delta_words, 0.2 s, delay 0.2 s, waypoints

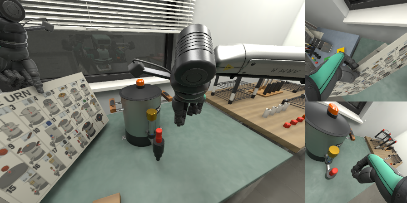R 81 212 262, 1 100 0, 37 0 93, 0, tips 16 44 123, 24 52 126, 7 52 125, -10 41 61, -21 40 55. L -383 140 339, 28 96 -7, 94 -28 -18, 0, tips 15 -40 124, 23 -53 126, 6 -52 125, -10 -43 56, -22 -42 51. Base. Head 0 12. Camera 1194, 0 48 88, 100 0 0

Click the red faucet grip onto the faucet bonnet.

R right 0 open 1t500502499i500499499m499499500r500500499l500500500 L left 27 up 35 away 15 cw 17t503474488i497514494m499513493r500501501l500500500 B500500500
